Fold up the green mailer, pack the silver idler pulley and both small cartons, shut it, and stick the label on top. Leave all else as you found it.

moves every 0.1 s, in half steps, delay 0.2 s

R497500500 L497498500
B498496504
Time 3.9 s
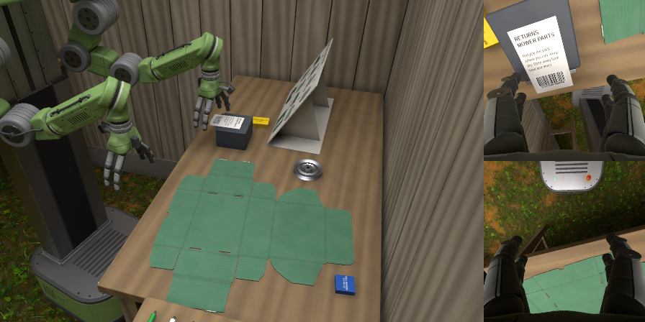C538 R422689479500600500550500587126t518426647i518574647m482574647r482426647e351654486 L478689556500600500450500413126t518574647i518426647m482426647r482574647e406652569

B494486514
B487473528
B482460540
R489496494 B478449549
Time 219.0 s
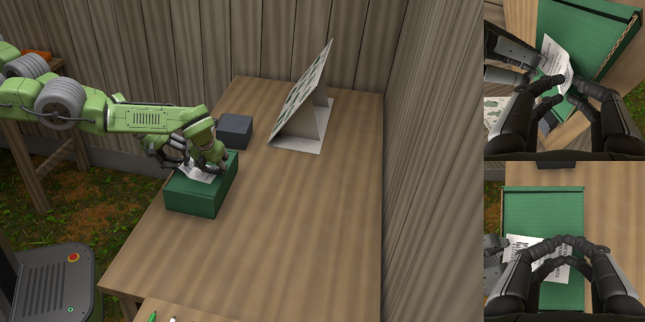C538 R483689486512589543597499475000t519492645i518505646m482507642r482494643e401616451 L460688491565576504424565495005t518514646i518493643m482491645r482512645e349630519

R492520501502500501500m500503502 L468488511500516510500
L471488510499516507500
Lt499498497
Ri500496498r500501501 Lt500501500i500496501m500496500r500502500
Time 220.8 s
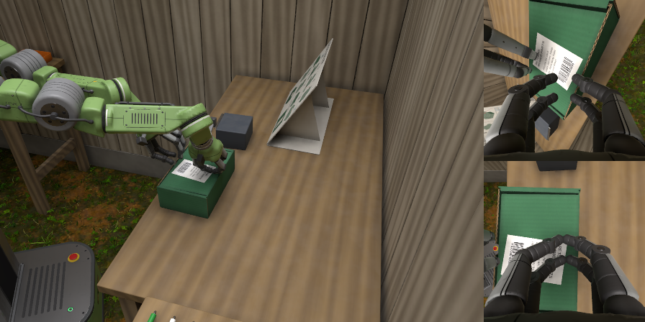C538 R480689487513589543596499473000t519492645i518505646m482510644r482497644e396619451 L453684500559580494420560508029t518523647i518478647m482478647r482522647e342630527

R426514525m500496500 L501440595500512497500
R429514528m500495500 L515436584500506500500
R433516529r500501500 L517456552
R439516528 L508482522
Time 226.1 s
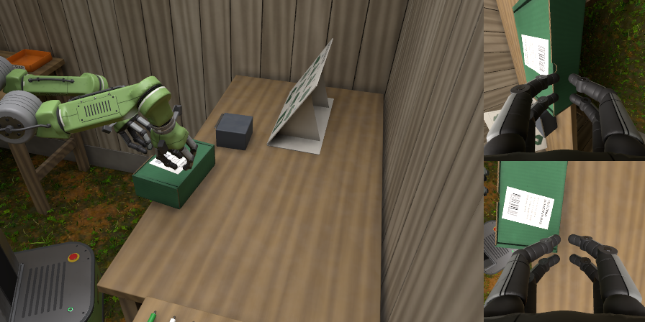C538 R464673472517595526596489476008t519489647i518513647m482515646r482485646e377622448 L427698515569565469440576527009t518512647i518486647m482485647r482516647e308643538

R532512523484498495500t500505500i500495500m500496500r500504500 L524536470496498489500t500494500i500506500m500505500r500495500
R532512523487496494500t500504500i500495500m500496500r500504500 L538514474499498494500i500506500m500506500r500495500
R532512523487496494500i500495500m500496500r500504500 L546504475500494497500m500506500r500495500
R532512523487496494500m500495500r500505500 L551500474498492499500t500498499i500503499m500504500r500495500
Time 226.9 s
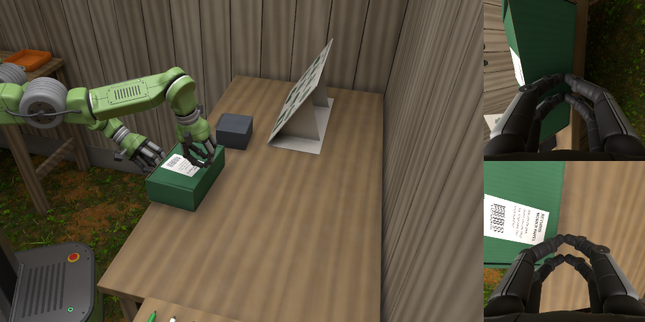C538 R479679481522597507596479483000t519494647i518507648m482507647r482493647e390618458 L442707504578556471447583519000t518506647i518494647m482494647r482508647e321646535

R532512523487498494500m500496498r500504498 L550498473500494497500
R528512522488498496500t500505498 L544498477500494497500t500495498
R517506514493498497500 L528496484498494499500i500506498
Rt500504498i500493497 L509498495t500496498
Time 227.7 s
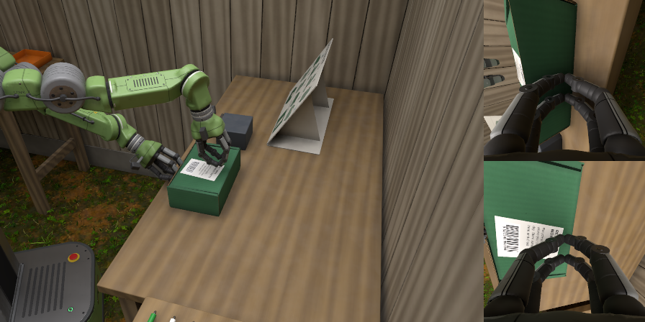C538 R487682486526597496596474488000t519494647i518507648m482506646r482494646e397613465 L454707498580555476448584515000t518506647i518494647m482495646r482507646e334643531

hold
R497504500500502500500 Lt500497498
R499526502500508500500t500504498i500494497
R500548503500514500500 Li500505498
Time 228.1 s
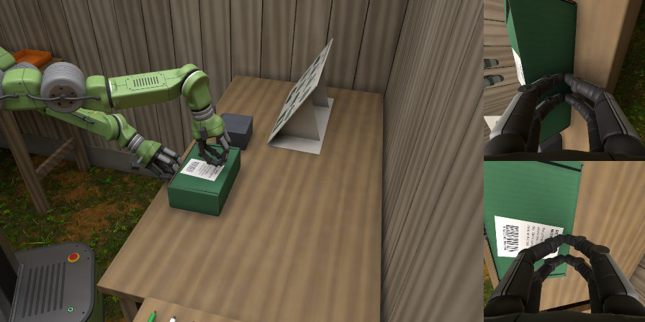C538 R487683486526597496596474488000t519494647i518506647m482506646r482494646e397613465 L454707498580555476448584515000t518506647i518494647m482495646r482507646e334643531

R499548504t500504498i500495497
R491532505501504498500
R466514514t500503498 Lt500497498
R436512523t500502499i500493497m500495498r500504498e445554502 Lm500503498
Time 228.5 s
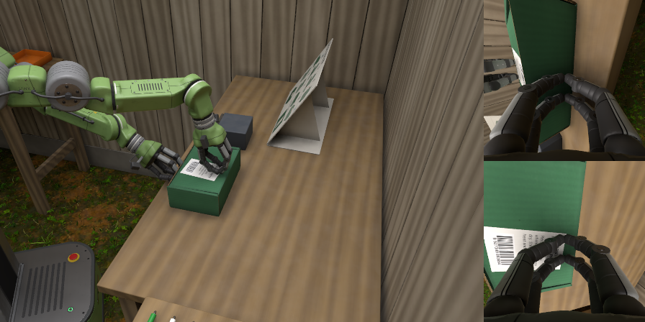C538 R488691487526597495595474482000t518495646i518507647m482506646r482494646e399614466 L454707498580555476448584515000t518506647i518494647m482495646r482507646e334643531

R421510529t500510495i500480490m500483492r500515493 Li500504498
R421510529t500518490i500469481m500472483r500525485
R423510528t500520488i500467479m500470481r500528482 Lm500503499
R433504523i500467479
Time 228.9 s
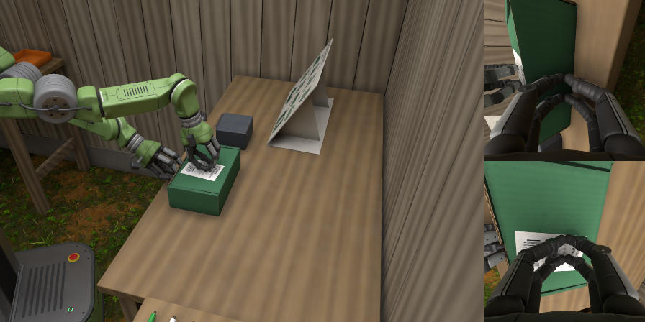C538 R475691492527596495594473481000t518497645i518507647m482506646r482496645e387624466 L453707498580555476448584515000t518507646i518494646m482494646r482507646e334643531

R468486505t500519489r500527483
R511468483
R552470464i500467479
R569486452t500521489i500466479
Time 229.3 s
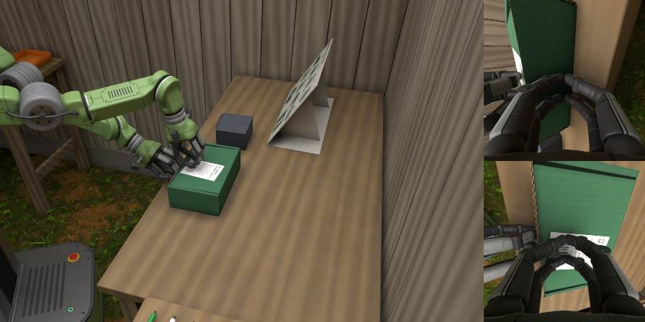C538 R469689493526596495595473482000t518497645i518507647m482506646r482496645e381626465 L454707498580555476448584515000t518507646i518494646m482494646r482507646e334643531

R578496447 Lt500498498
R572502452
R541516471
R503528493 Lt500497499
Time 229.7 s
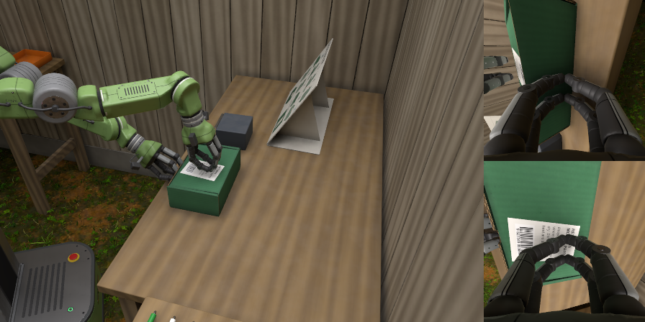C538 R484688483525597495595475482000t518498646i518507647m482506646r482496645e395618463 L454707498580555476447584515000t518507646i518494646m482494646r482507646e334643531

R464522513t500513492i500475486m500480489r500518490
R437510524t500506497i500484493m500490495r500509496
R422510530t500503498i500488495m500493497r500505498
R422510530t500505498i500486494m500492496r500507497 Li500503499
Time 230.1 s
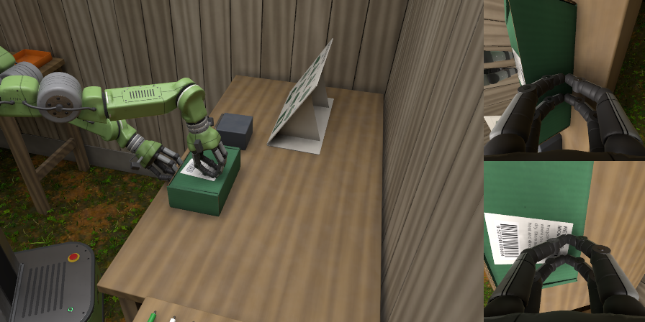C538 R480691484526596495595473482000t518498645i518508648m482506646r482495645e391621463 L454707498580555476448584515000t518507646i518494646m482494646r482507646e334643531

R424510531t500506497i500484493m500490495r500509496
R430504526 L496498502t500498499
R453480511t500498499i500493495m500497497r500501498 L483490512t500504500i500496500m500497500r500503499
R475456493t500486501i500507498m500509500r500489501 L473476524502500501500t500515501i500485501m500487501r500512500
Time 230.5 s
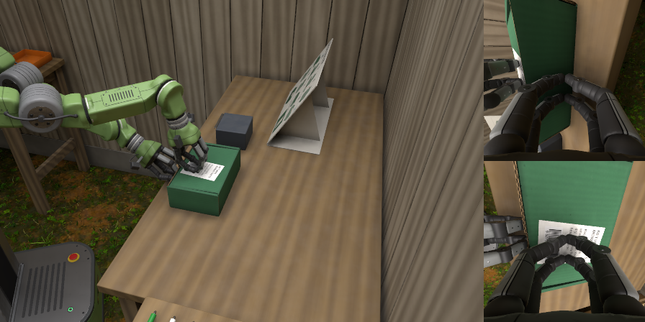C538 R466692490527596495595473482000t518498645i518508648m482506646r482495645e378628463 L453707498580555476448584515000t518507646i518494646m482494646r482507646e334643531

R490436474504500501500t500480501i500516499m500517501r500482501 L473454543504498511500t500520501i500479501m500482501r500517501
R487438459508498499500i500517501m500517502r500483502 L485432557505496519500m500484501r500515501
R485442445512496497500m500512501r500488501 L494422562506496525500t500507500m500490500
R484448436515494497500 L498420563508496525500i500497500
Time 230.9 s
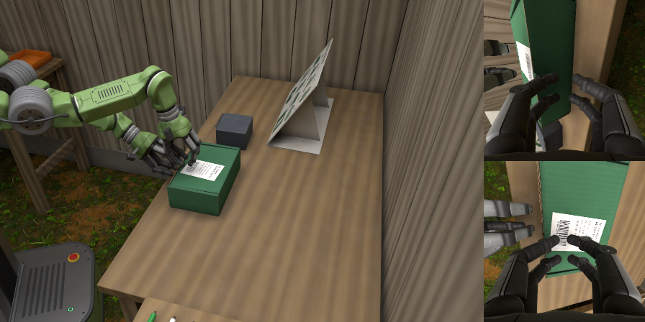C538 R463681486527596498595474481024t518479647i518519646m482519646r482481646e374627460 L449699506577560478442580516032t518525647i518477647m482480647r482521647e328641534

R485450432518494497500t500499500 L507418559508498522500
R485452432518494497500 L515416555506498518500t500499500
R482452432518494497500 L519414553505500517500
R483454441518496497500 L518420548504500514500t500499500i500501500
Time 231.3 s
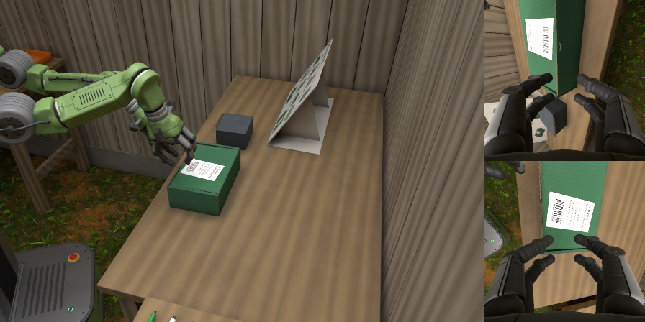C538 R460672474529595509595473482032t518476647i518524647m482524647r482476647e369627453 L449685516568571481432570519037t518527647i518474647m482475647r482525647e329635536

R489470463e491500480 L511450532t500499500
R496488486503498500500e502504494 L501482511e513486503
Lt500499500i500501499
L499498502500500500500
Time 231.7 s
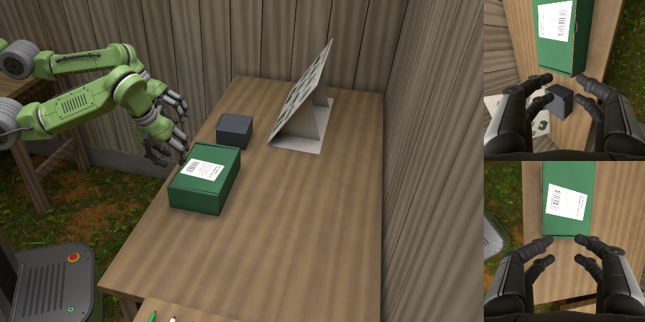C538 R458665465530593520595473482032t518476647i518524647m482524647r482475647e365627446 L452673524562576483426565520035t518525647i518474647m482475647r482525647e336628537

hold
L497498500
hold
hold
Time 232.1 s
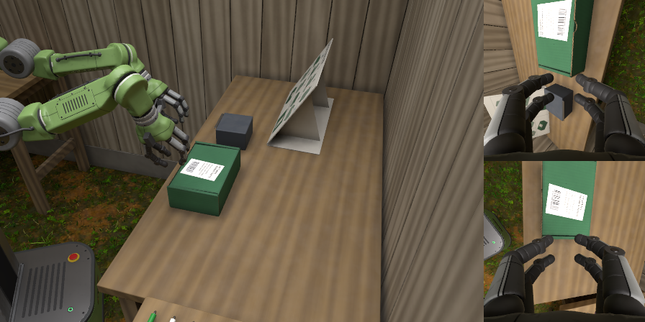C538 R458665465530593520595473482032t518476647i518524647m482524647r482475647e365627446 L452673524562576483426564520033t518525647i518475646m482475647r482525647e336627537

hold
hold
hold
hold
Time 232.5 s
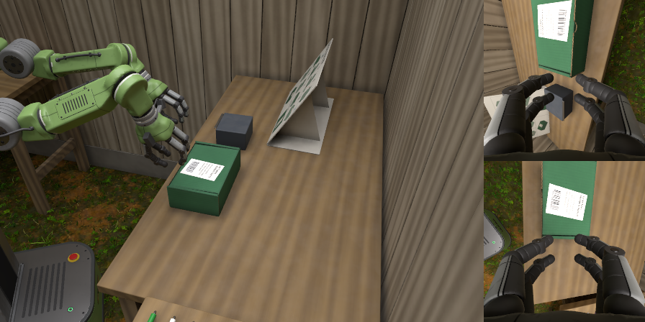C538 R458665465530593519595473482032t518476647i518524647m482524647r482475647e365627446 L452673524562576483426565520033t518525647i518475646m482475647r482525647e336627537

hold
hold
hold
hold
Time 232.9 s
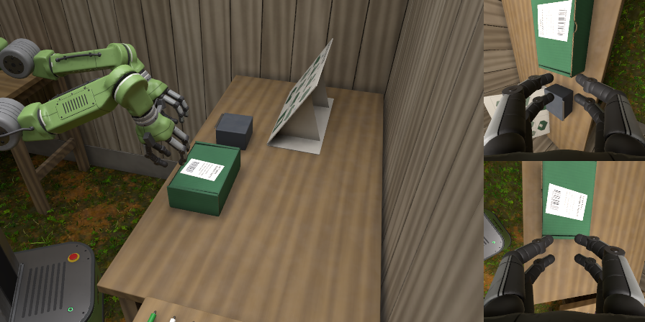C538 R458665465530593519595473482032t518476647i518524647m482524647r482475647e365627446 L452673524562576483426565520033t518525647i518475646m482475647r482525647e336627537

done
